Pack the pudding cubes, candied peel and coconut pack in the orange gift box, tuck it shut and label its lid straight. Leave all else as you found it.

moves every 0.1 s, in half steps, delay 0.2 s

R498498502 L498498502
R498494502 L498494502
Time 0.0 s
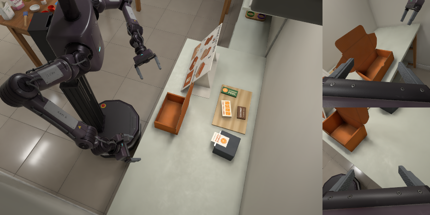C559 R468758349556579525535505407110e383645357 L486740452539533414413544477110e438717586

R498480502e502484498 L498482502e500484498
R498464502e502468498 L498466502e500466498
R498452502e500458500 L498452502e502456498
R498446502e497454504 L498446502e504454501
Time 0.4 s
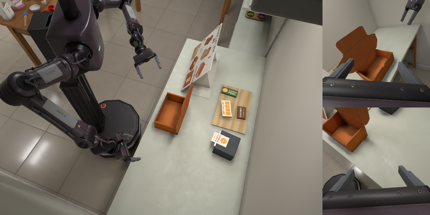C559 R468753349556579525535505407110e383641358 L486735452539533414413543477110e438713586

R500448502e500456502 L497448504e502456500
R498458502e502460498 L497458504e500460500
R497462504e503462496 L498462502e500460498
R498458502e502460498 L498458500e502458498
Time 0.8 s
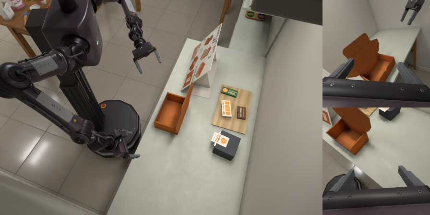C559 R468743349556579525535505407110e383631358 L486725453539533414413543477110e438703586

R498456502e502460498 L498458502e502458498
R498464502e505464495 L497466504e498462500
R498480502e505478493 L497480504e498474498
L498494502
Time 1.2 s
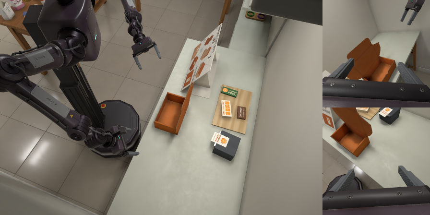C559 R468734349556579525535505407110e383622358 L486716453539533414413544477110e438694586

hold
hold
hold
R497496504
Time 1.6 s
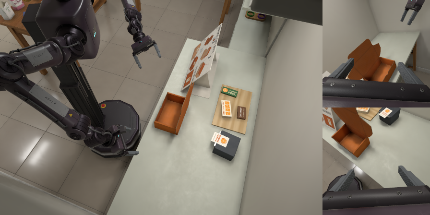C559 R468734348556579525535505407110e383622357 L486716452539533414413543477110e438693586

B501501498
B502502492
B505504483
B507506474
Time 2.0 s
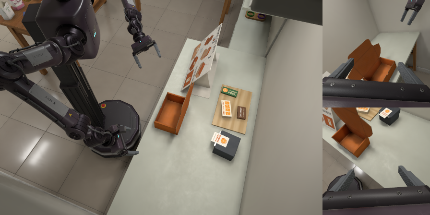C559 R467734348556579525534505406110e382621358 L486716452538533414413543478110e439693586

B510509466
B512511459
B515512452
B516513446
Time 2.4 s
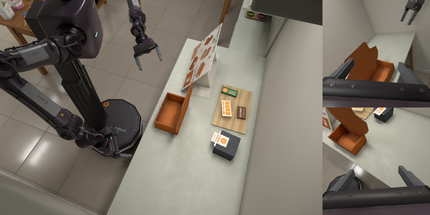C559 R458734344558579519525505403110e375621362 L487716446530533410411543487110e454693584

B518515440
B520516434
B521517429
B522518425
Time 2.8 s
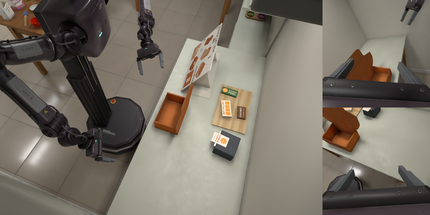C559 R439734339561579506504505400110e363622372 L488716432510533406410543506110e481693576

B523519423
B524519421
B525519419
B525519419
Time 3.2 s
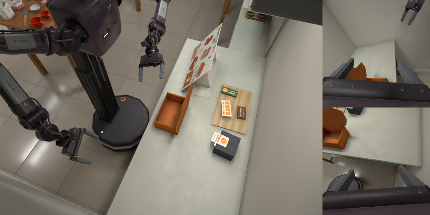C559 R415734339561579492480505402110e350622389 L485716417487533406414543527110e512693558

B524519419
B524519421
B523519423
B522518426
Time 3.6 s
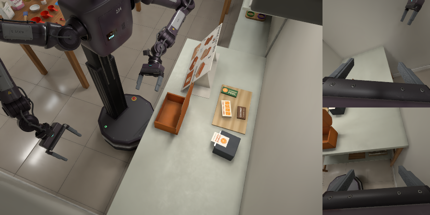C559 R395734343557579479460505409110e340622408 L480716404468533411422543545110e540693533

B521517430
B520516435
B517514441
B515513447
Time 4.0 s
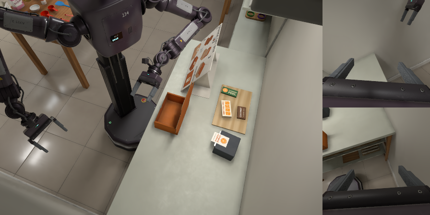C559 R376734351551579467441505420110e337621427 L472716393449533420433543561110e558693506

B514512454
B512510460
B509508468
B507506477
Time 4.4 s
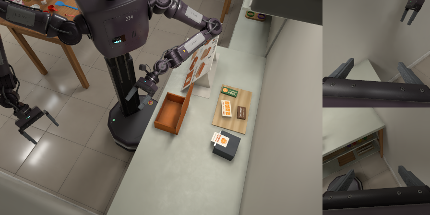C559 R364734359546579460430505429110e337621440 L466716386438533429443543570110e567693485

B504504485
hold
hold
hold
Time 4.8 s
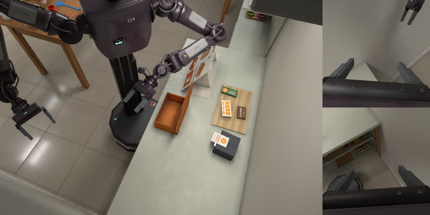C559 R360734362544579458426505433110e337621445 L463716384435533432446543572110e569693478

hold
hold
L525504506506496501500
L549508510512492500500
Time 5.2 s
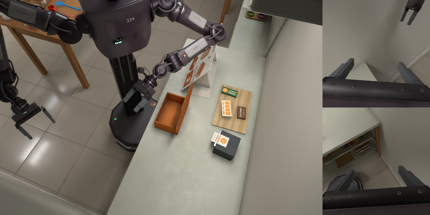C559 R360734362544579458426505433110e337621444 L463716384435533432446543572110e569693478

L575504513516488499500
L595498512520486499500
L606494510520486499500
L610490511518486499474
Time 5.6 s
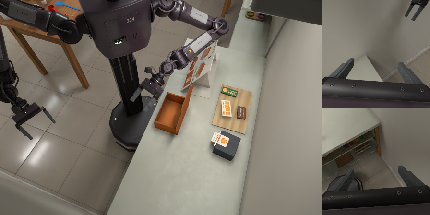C559 R360734362544579458426505433110e337621444 L478717386440541431440535572110e574685488

L609488513518486499500
R500498502 L607486516518486501500
L606488522516488501500
L607490528516488499500
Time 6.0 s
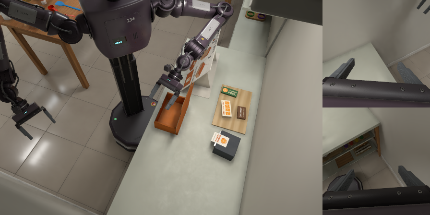C559 R360734362544579458426505433110e337622444 L505714389449552432432523569086e577674501

L606494532516486499500
L605498536514486500500
L602506544514486500500
L599510547514486500500
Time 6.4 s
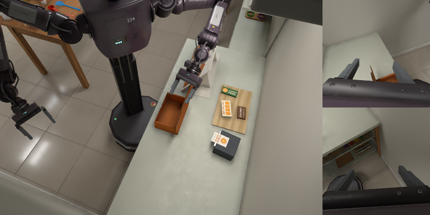C559 R360734362544579458426505433110e337622444 L526714395455559433426516565084e576664515

L595518553514486498500
L592524554514486498500
L590530558512486500500
L587538559512486500500
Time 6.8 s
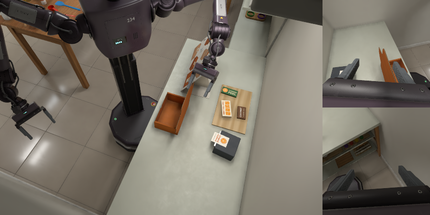C559 R360734362544579458426505433110e337622444 L547717406462567436419510558084e572657526

L583544559512484500500e485486528
L579550558510484500500
L576556555510484500500
L574564555510484500500
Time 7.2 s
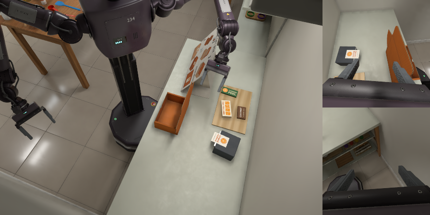C559 R360734362544579458426505433110e337621444 L566727419469572437413505549084e568652532

L571568549510484500500
L568572544511484498500
L565578537509482497500
L563584533508482499500
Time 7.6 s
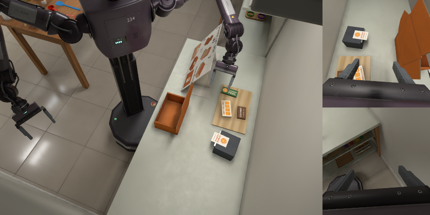C559 R360734362544579458426505433110e337621444 L581742429477577440408502538084e568652532

L559588524508480499500
L554590515509480497500
L546592504509480497500
L535588496509480497500
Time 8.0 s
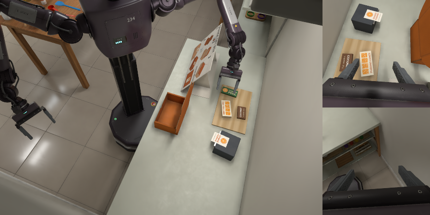C559 R360734362544579458426505433110e337621444 L595761434486581443403500524084e572658526

L520568491506482499500
L508544489504488499500
L501522494502494498500
hold
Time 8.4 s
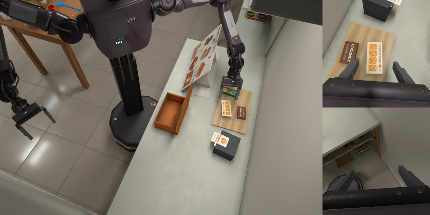C559 R360734362544579458426505433110e337621444 L600778432493584445401500512084e575667518

hold
hold
hold
hold
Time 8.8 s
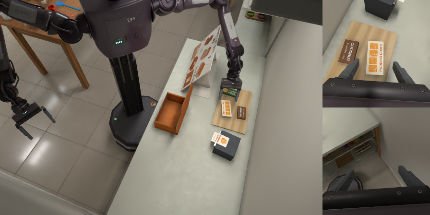C559 R360734362544579458426505433110e337621444 L600778432494584446401500512084e575667518

hold
L498496502
hold
L500498502
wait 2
L499512492500498500500
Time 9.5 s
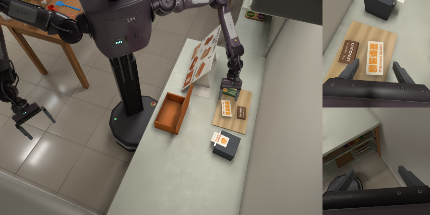C559 R360734362544579458426505433110e337621444 L600778432494584446401500512084e575667518

L501526484500494500500
L500538478
L500542474500496500500
L498542473
